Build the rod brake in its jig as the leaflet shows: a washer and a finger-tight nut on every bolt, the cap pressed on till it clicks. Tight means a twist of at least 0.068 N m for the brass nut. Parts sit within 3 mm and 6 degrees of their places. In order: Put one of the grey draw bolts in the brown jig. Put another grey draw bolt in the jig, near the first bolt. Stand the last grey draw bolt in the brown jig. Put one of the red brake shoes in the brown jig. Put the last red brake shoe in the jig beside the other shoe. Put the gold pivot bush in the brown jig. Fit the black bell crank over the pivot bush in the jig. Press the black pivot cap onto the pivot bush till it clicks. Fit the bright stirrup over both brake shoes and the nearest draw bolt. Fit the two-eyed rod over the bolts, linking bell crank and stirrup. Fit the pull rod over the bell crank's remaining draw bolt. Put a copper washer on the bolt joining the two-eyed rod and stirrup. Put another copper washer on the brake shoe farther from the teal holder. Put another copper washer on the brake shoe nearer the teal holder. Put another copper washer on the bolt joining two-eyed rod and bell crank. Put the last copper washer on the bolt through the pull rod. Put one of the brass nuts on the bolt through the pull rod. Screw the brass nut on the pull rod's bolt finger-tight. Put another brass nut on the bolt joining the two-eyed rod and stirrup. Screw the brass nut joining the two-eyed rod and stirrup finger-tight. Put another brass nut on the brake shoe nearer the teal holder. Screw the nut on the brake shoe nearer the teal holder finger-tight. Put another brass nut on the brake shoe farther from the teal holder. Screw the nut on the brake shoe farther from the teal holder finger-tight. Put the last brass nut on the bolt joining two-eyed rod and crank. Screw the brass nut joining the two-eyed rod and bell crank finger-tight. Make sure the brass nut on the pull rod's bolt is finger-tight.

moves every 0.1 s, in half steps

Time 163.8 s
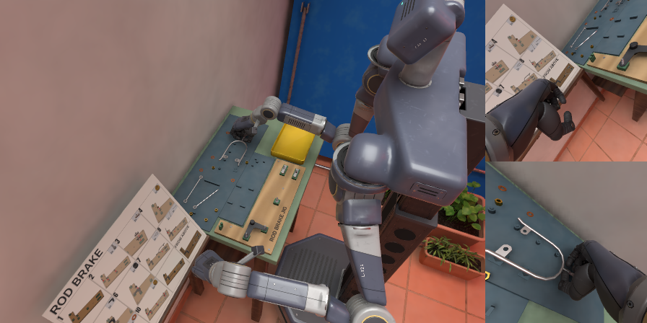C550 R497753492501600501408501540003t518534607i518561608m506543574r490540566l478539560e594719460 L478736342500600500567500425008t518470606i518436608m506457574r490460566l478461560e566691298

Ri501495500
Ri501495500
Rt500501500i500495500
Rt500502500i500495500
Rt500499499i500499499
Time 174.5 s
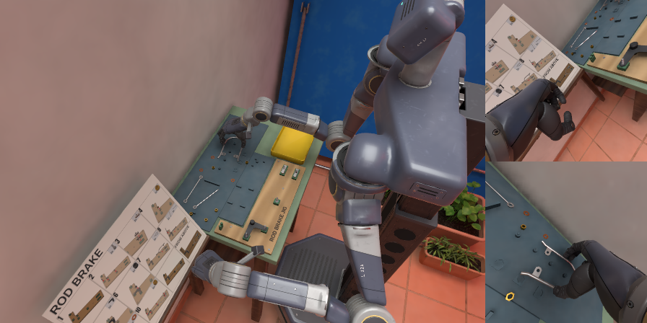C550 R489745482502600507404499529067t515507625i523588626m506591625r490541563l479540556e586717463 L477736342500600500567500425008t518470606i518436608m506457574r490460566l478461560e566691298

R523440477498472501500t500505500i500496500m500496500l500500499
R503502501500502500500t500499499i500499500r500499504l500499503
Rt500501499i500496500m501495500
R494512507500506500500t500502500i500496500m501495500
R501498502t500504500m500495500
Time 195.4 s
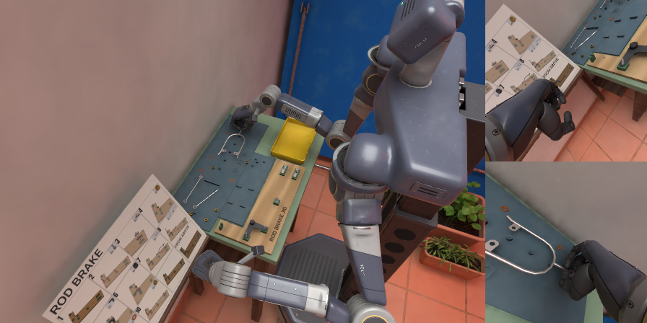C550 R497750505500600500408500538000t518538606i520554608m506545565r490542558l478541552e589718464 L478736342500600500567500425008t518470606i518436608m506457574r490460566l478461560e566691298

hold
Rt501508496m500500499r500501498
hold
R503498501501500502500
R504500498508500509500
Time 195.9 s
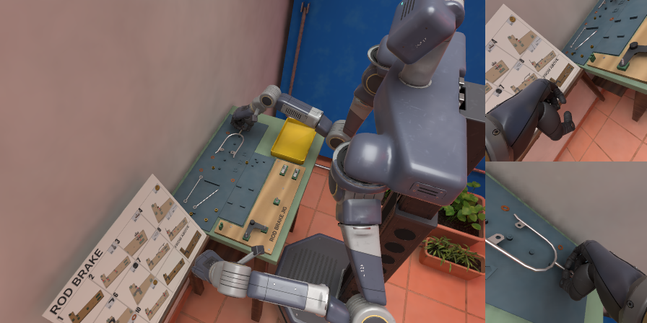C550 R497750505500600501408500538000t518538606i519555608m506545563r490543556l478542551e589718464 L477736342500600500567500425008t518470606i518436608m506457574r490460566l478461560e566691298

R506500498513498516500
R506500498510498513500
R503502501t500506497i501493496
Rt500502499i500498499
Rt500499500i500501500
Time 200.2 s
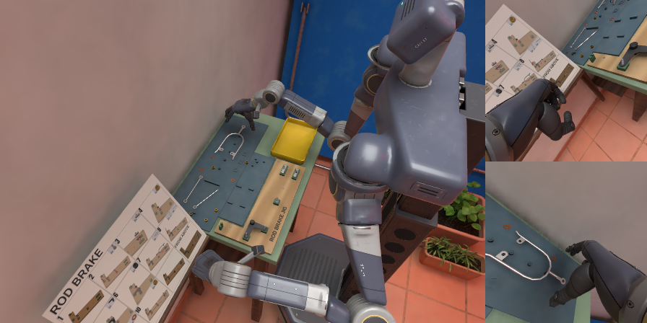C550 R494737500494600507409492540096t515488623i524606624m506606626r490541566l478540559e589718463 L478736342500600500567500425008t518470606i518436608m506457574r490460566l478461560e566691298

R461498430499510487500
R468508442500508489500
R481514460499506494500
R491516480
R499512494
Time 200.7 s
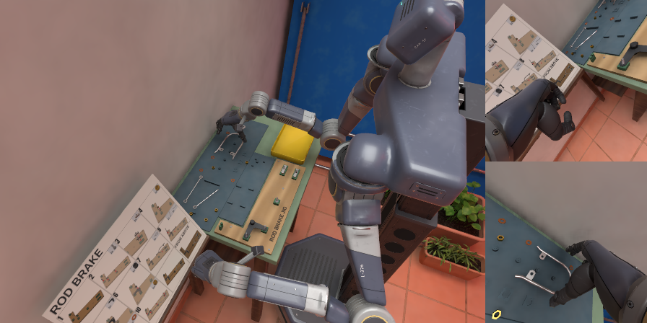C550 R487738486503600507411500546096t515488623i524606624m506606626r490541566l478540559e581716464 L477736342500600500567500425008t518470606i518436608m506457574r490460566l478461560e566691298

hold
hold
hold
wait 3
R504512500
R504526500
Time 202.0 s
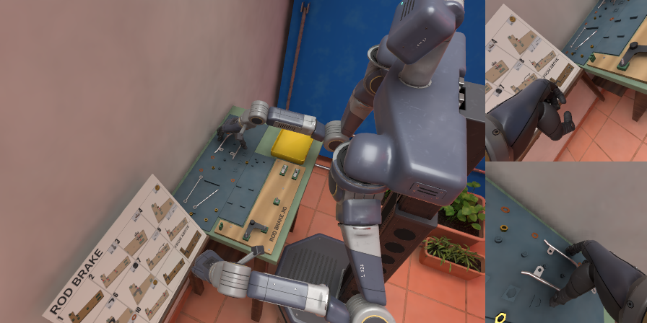C550 R487748485503600507411500546096t515488623i524606624m506606626r490541566l478540559e585717462 L477736342500600500567500425008t518470606i518436608m506457574r490460566l478461560e566691298

hold
hold
Rt500508501i500496501m500496499
Rt500509501i500495501m500495499
Rt500508501i500495501m500495500
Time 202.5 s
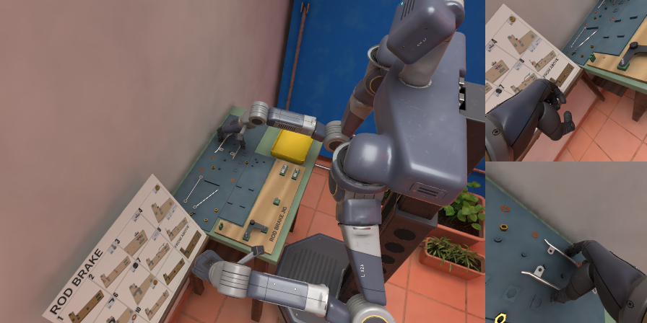C550 R487749485503600508411499546092t515496624i524602625m506603625r490541566l478540559e585717462 L477736342500600500567500425008t518470606i518436608m506457574r490460566l478461560e566691298

Rt500506500i500494500m500494500
Rt500506500i500494500m500494500
Ri500495500m500494500
Rt500506500i500494500m500494500
Rt500502500i500494500m500494500
Rt500504500i500498500m500499500
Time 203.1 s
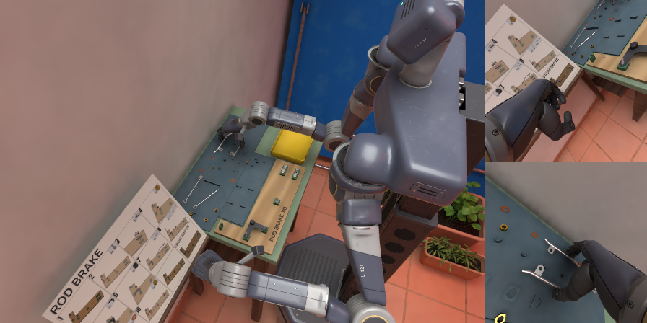C550 R487749485503600508411499546079t515501624i524595625m506595625r490541566l478540559e585717462 L477736342500600500567500425008t518470606i518436608m506457574r490460566l478461560e566691298

Rt500512501i500496501m500497501r500500499l501500499
Rt501521500i500493501m500493500r500500497l501500497
Rt501525499i499489501m500489500
Rr500500497
R503498501i499488501r500500497l500500498
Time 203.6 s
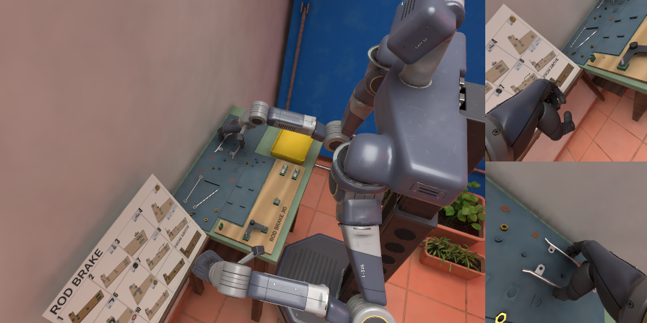C550 R487748485503600507411499546077t515503624i524595625m506595625r490540563l479540557e585717462 L478736342500600500567500425008t518470606i518436608m506457574r490460566l478461560e566691298

R504478498l500500498
R507452495500498500500r500500497l500501498
R514438487500486500500
R524440479498472501500r500501497l500501498
R531462471498454501500
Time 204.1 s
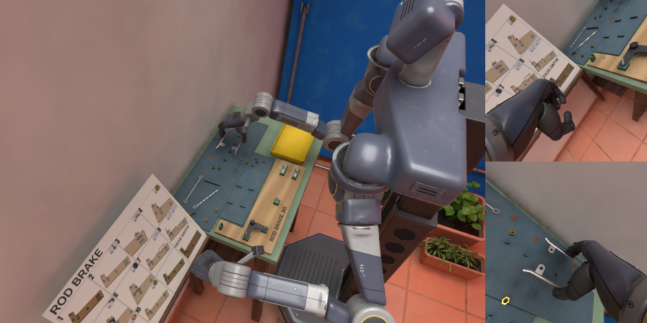C550 R490737482502600507407499536077t515504624i523595625m506596625r490541559l479541554e585717463 L477736342500600500567500425008t518470606i518436608m506457574r490460566l478461560e566691298

R536486467498438501500
R537498464497432499500m500488499r500501498l500501498
R537498464497432499500
R537498464497432499500
R537498464496432500500m500489500r499501499
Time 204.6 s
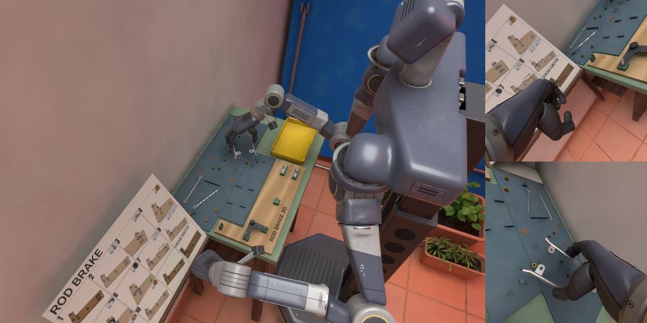C550 R499735472499600506403500475077t515503624i523595625m506595625r490542556l478542551e591718462 L478736342500600500567500425008t518470606i518436608m506457574r490460566l478461560e566691298

R537500464496430500500
R537500464497430499500
R537500464497432499500
R537500464497432499500
R537500464498430496500
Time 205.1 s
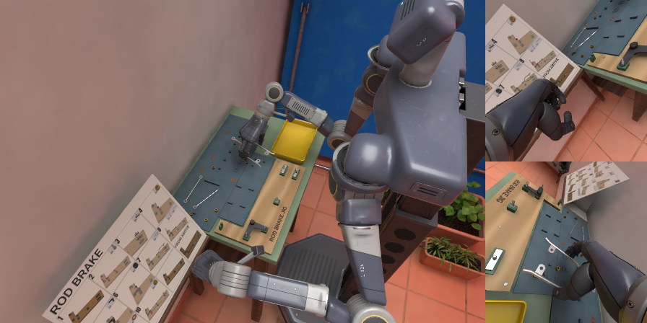C550 R509735462496600502439499421077t515504624i523595625m506596625r490542556l478542551e589718464 L477736342500600500567500425008t518470606i518436608m506457574r490460566l478461560e566691298

R537498464498430496500
R537498464499432498500
R536498463499432498500
R536498463498432496500
R536498463501432497500e477488527
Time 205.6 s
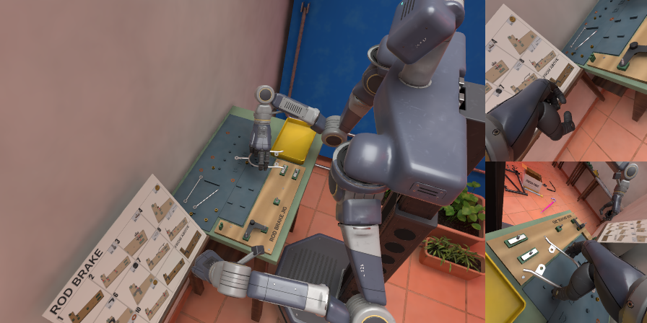C550 R518735452497600499500499400077t515504624i523595625m506596625r490542556l478542551e583716468 L478736342500600500567500425008t518470606i518436608m506457574r490460566l478461560e566691298

R535500465501434497500e482482549
R532500469499440498500e479476563
R532500469499440498500e475470563
R536498467499436498500e465464556
R538498466501432497500e457460547
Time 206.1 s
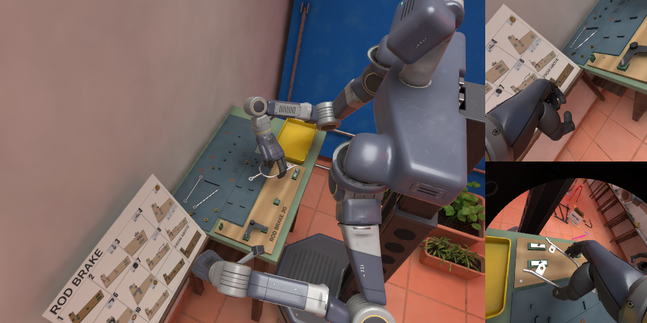C550 R527735442499600499558500419077t515504624i523595625m506596625r490542556l478542551e577709483 L477736342500600500567500425008t518470606i518436608m506457574r490460566l478461560e566691298

R537500464501434497500e451460534
R533500466499442498500e452464521
R529500470500452500500e457466516
R523500477500466500500e468472512
R519504483500482500500e481484506
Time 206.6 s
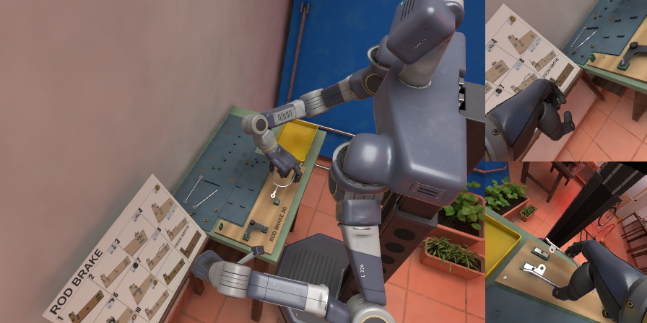C550 R535736433500600500590500457077t515504624i523595625m506596625r490542556l478542551e565699489 L477736342500600500567500425008t518470606i518436608m506457574r490460566l478461560e566691298

R511504491e493494503
R506500498
R503498501497500499500
hold
R503498501500500500500
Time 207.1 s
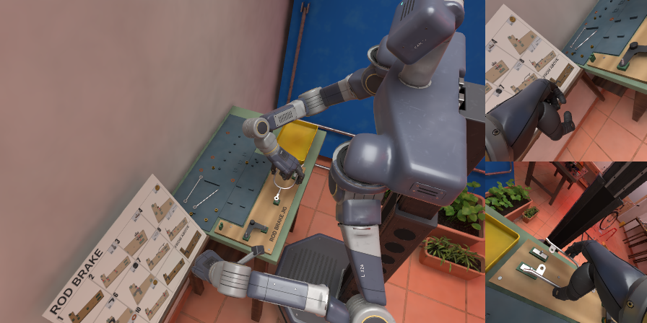C550 R537736432501600500592499460077t515504624i523595625m506596625r490542556l478542551e564699490 L477736342500600500567500425008t518470606i518436608m506457574r490460566l478461560e566691298

hold
hold
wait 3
R504504505498500501500e503496507
R506506508496500502500e508494514
R507508512494500502500e510494518
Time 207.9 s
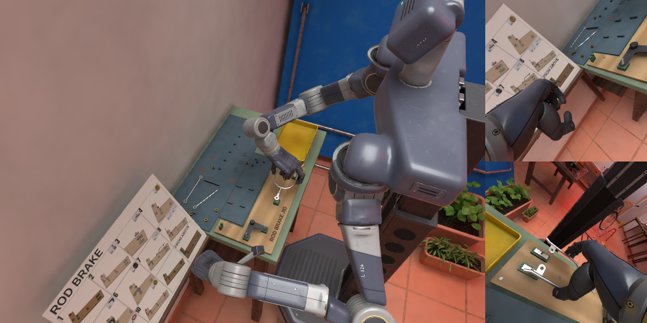C550 R537737433500600498592499460077t515504624i523595625m506596625r490542556l478542551e565698491 L477736342500600500567500425008t518470606i518436608m506457574r490460566l478461560e566691298

R507508512494500502500e510494518
R506506513494500502500e507494517
R505506511494500501500e507492517
R505508507e501490513
R503510503e495490509
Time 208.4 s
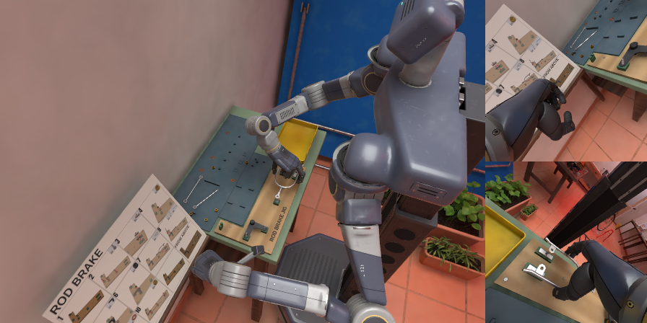C550 R538740435499600494592498460077t515504624i523595625m506596625r490542556l478542551e568696496 L477736342500600500567500425008t518470606i518436608m506457574r490460566l478461560e566691298

R503506501e492490508
R503504501e492488508
R503504501e492488508
R503506501e492488506
R503506501e492488506
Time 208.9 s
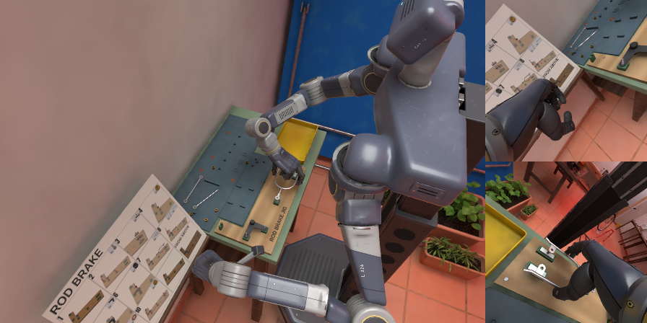C550 R538742435499600494592498460077t515504624i523595625m506596625r490542556l478542551e566693498 L477736342500600500567500425008t518470606i518436608m506457574r490460566l478461560e566691298

R503506501e493488505
R503506501e493488505
R503506501e493490505
R501506502e494494502
R503508501
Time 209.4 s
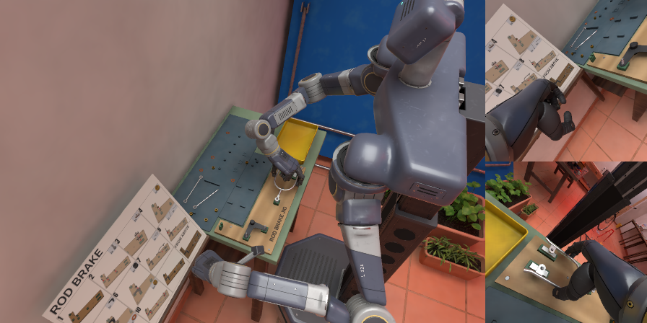C550 R538744435499600494592498460077t515504624i523595625m506596625r490542556l478542551e565691499 L477736342500600500567500425008t518470606i518436608m506457574r490460566l478461560e566691298

R503508501
R503506501
R502506499
R502506499
R503504501
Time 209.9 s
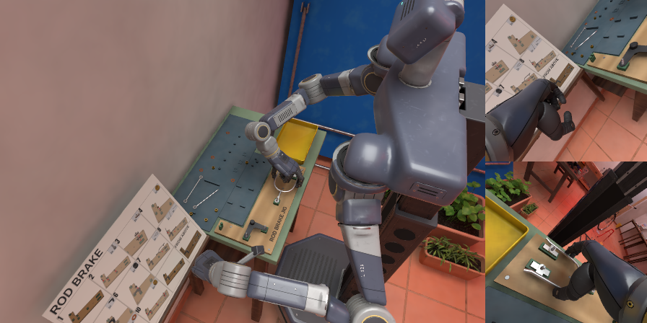C550 R538746435499600494592498460077t515504624i523595625m506596625r490542556l478542551e565691499 L477736342500600500567500425008t518470606i518436608m506457574r490460566l478461560e566691298

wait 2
Rt501511500i500494501m500494500
Rt501500500i500500501m500499500
Rt500499500i500502500m500502500
Rt500498500i500503500m500503500
Rt500497500i500504499m500504500
Rt500490500i500507500m500507500r500499502l500499501
Rt500486499i500505500m500508500r501497503l501498505
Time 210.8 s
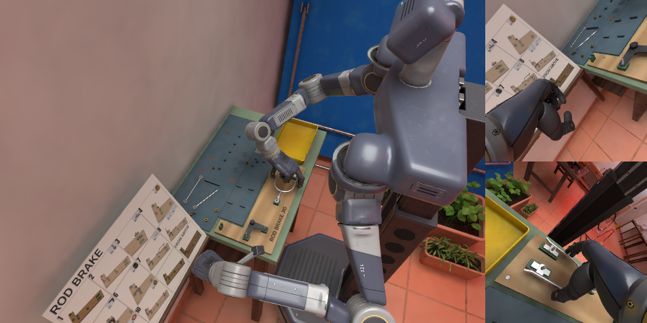C550 R538746435499600494592498460093t515495624i524603625m506602625r490542557l478541552e565691499 L477736342500600500567500425008t518470606i518436608m506457574r490460566l478461560e566691298

Rt500490499i500504500r500498506l500499503
Ri500502500r500499504l501498504
Rr500500503l501498503
Rr500500502l501498503
Rr500500502l500500502
Rr500500502
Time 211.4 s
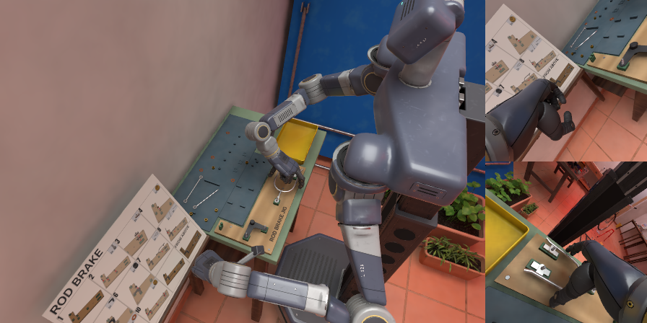C550 R538746435499600494592498460096t515488623i524606624m506607625r490540563l479539558e565691499 L477736342500600500567500425008t518470606i518436608m506457574r490460566l478461560e566691298

R503498501r500500502l500500501
R503494501r500500502l500500502
R503486501
R503474501
R503462501
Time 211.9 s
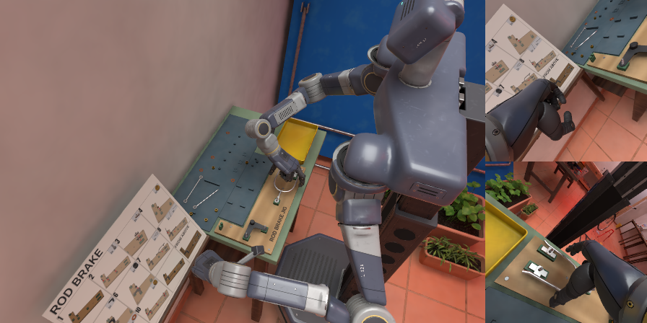C550 R538742435499600494592498460096t515488623i524606624m506607625r490540566l478539560e565691499 L477736342500600500567500425008t518470606i518436608m506457574r490460566l478461560e566691298

R503460501e488482507
R503468501e487478510
R502480499e490482507
hold
R503498501
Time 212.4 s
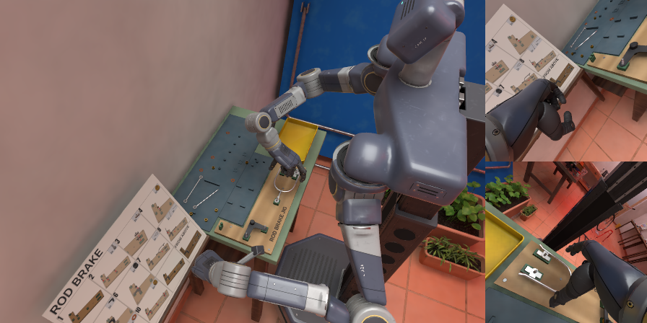C550 R538736435499600494592498460096t515488623i524606624m506607625r490540566l478539560e563686501 L477736342500600500567500425008t518470606i518436608m506457574r490460566l478461560e566691298

hold
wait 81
Le499510507
Le500534526
Le502550545
Le499552553
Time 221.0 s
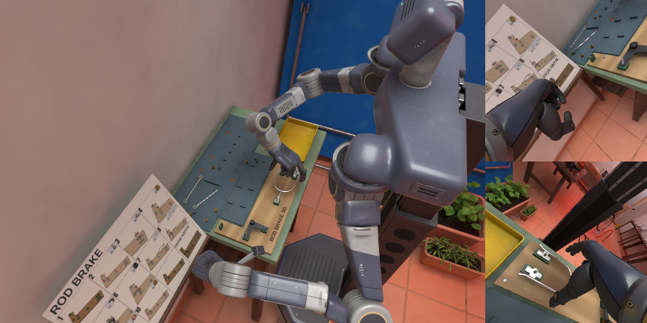C550 R538736435499600494592498460096t515488623i524606624m506607625r490540566l478539560e563687501 L477736342500600500567500425008t518470606i518436608m506457574r490460566l478461560e567697304

Le495550554
Le491546556
L501498502e489542555
Lt500499500e487536556
R503500507501506502500 L504500515500498500500i500501500e491530550
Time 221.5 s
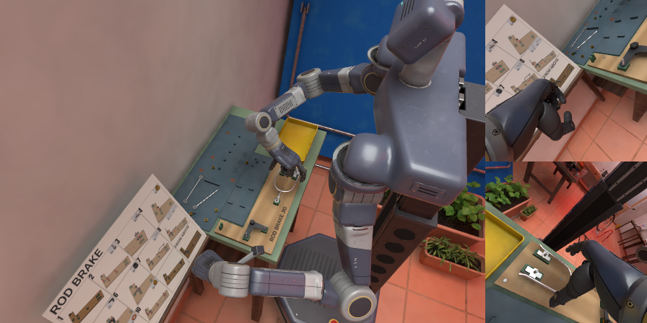C550 R538736435499600494592498460096t515488623i524606624m506607625r490540566l478539560e563687501 L477736342500600500567500425008t518470606i518436608m506457574r490460566l478461560e565709319

R505500517501518502500 L507500536500496500500t500496499i500504499m500499498r500500498l501500498e499520538
R511498535500534500500 L511500565498492501500t500499500i500501500m500499501r500500501l501500500e504522544
R514498553502552499500 L514502598498488501500t500497499i500503499m500500499r500500499l500500499e509528566
R514500564502562499500 L515504622500486500500t500501500i500501500m500500502r500500501l500500501e510530585
R514500568500566500500 L517504630500484500500t500499499i500503499m500500499r500500499l500500499e511524587
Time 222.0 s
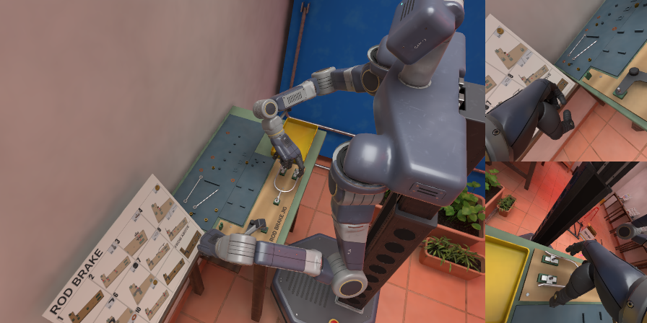C550 R540736446497600496570499429096t515488623i524606624m506607625r490540566l478539560e580690509 L480737363500600500573500432004t518467605i518439607m506457573r490460565l479461559e567716336

R514498568500568500500 L517504630500484500500t500501501i500499501m500500501r500500501l500500501e509512557
R515498565502570499500 L516504628500484500500t500499500i500502500r500499500l500500499e498506527
R514498564502570499500 L503504623500484500500t500501501i500500501r500500501l500500501
R514500564501568497500 L483504616501484502500t500498499i500503499r500500499l500500499
R513500566501566497500 L458508605500484500500t500500501i500499500r500500501l500500501e482498651
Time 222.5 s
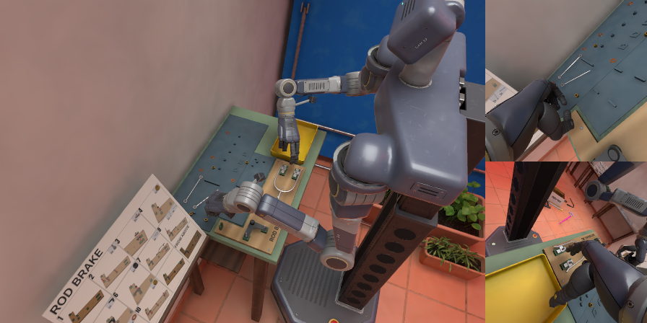C550 R543736463496600498518499402096t515488623i524606624m506607625r490540566l478539560e611694510 L481738394500600500582500443004t518467606i518440608m506457574r490459566l478461559e566720356

R512500564500564500500 L432508590500484500500e468482659
R512498562500564500500 L412504579499484503500r500500501e454466646
R512498562501566497500 L408504579499484503500
R513498562501568497500 L414504574501486502500
R513498562499568498500e557506456 L429510563501488502500
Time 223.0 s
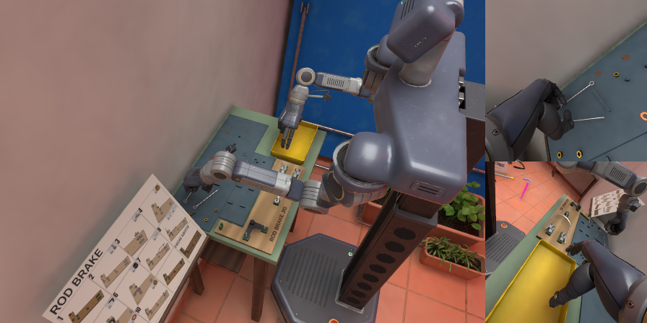C550 R546736483497600501450499413096t515488623i524606624m506607625r490540566l478539560e632697499 L458740422501600500590499456004t518467607i518439608m506457574r490460566l478461560e553710393

R513498560500564500500 L450514546499492503500
R512498554502556499500e538496471 L474518526499496503500
R509498546501550497500e549442523 L491520510
R511498550499554498500e561382565 L499516503
R512500558500562500500e554364566
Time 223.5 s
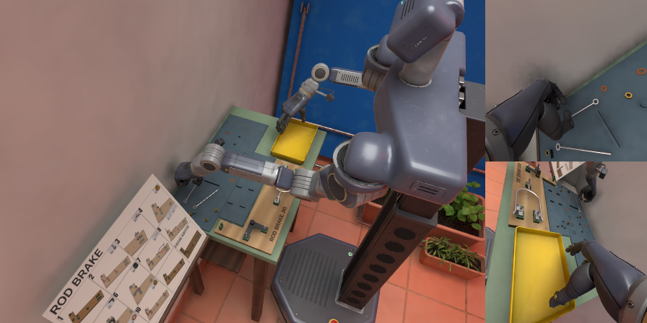C550 R549735499500600501412500453096t515488623i524606624m506607625r490540566l478539560e647685499 L451744429500600499592500460004t518467607i518439608m506457574r490460566l478461560e548706398

R512500558500560500500e535388546 L501502497
R510496548498552501500e520422526
R506496534501540502500e510452513
R506498524501526502500e505472507
R503498512500514500500e502484506
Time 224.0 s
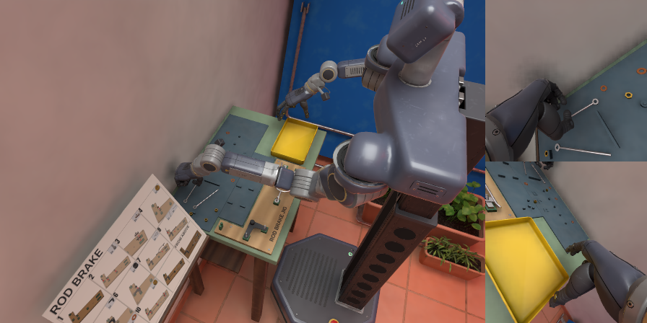C550 R551735511499600500400499495096t515488623i524606624m506607625r490540566l478539560e652665506 L451744429500600499592500460004t518467607i518439608m506457574r490460566l478461560e548706398

R502500504
hold
hold
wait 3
R500498496 L500498496
hold
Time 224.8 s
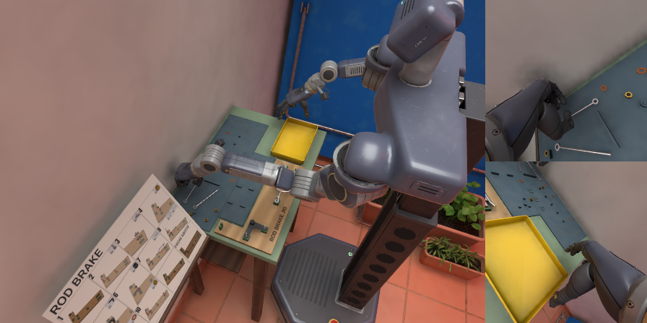C550 R551736512500600500400500497096t515488623i524606624m506607625r490540566l478539560e652665506 L451744429500600499592500460004t518467607i518439608m506457574r490460566l478461560e548706398

R500498496
hold
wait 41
L501500497
L503512497502500499500
L505528496
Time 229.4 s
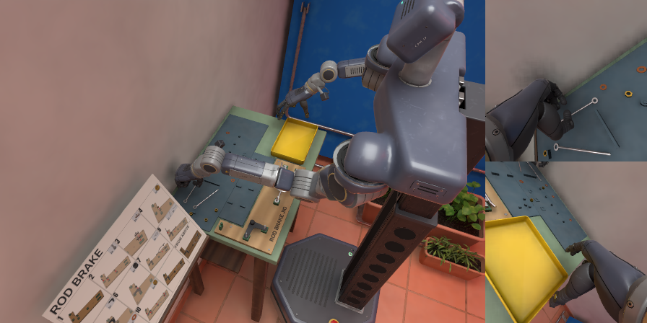C550 R551735511500600500400500497096t515488623i524606624m506607625r490540566l478539560e652665506 L451746429500600500592500460004t518467607i518439608m506457574r490460566l478461560e548706398

L504536494
L504536494
L503528497
L501518497
L501508497
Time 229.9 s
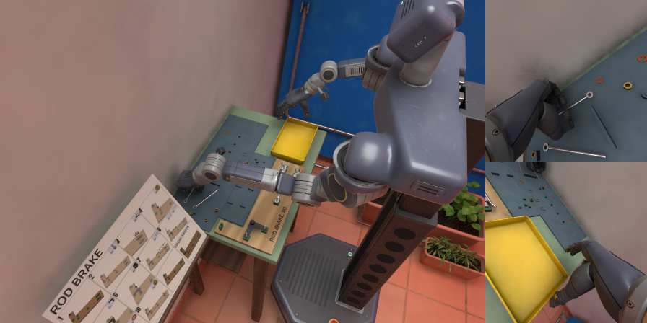C550 R551735511500600500400500497096t515488623i524606624m506607625r490540566l478539560e652665506 L451753429500600500592500460004t518467606i518439607m506457574r490460566l478461560e549708395

hold
Li500500501
Lt500496500i500504501
Lt500495500
Lt500496500i500505500
Li501505500
